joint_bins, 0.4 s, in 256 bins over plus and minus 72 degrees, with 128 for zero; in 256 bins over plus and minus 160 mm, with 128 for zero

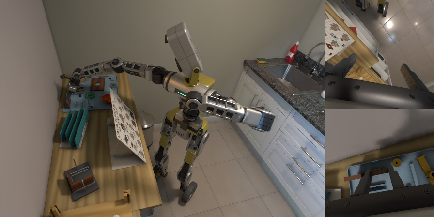R joints 84 79 -116 35 -60 44 -8, 372 -790 66, 35 -31 -88, -66 -75 0, 41. L joints 133 45 -102 108 -56 98 -117, 363 174 344, 0 0 -100, 0 100 0, 110. Torso joints 476. Base. Camera 961 422 1047, -63 -41 -66, -60 80 8

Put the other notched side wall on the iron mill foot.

160 142 132 156 83 146 154 3 128 128 128 128 128 128 128 255 128 128 128 128
